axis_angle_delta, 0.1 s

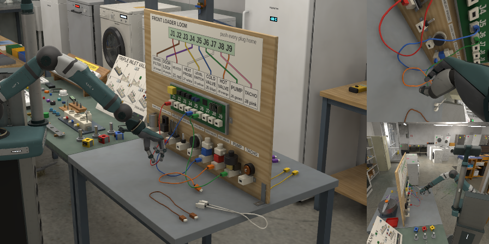R 195 663 101, 39 12 -91, -30 95 0, 8, tips 15 31 125, 15 63 125, 6 44 74. Base. Camera 2286 464 995, -93 14 -33, 15 99 -1

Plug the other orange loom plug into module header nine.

position: -0.8 1.4 -0.9; rotation: 0.22 -0.42 0.88 2.6; gripper: 0.8; thumb: 0.0 -0.1 0.0; index: 0.0 0.1 0.0; middle: 0.0 0.0 0.0
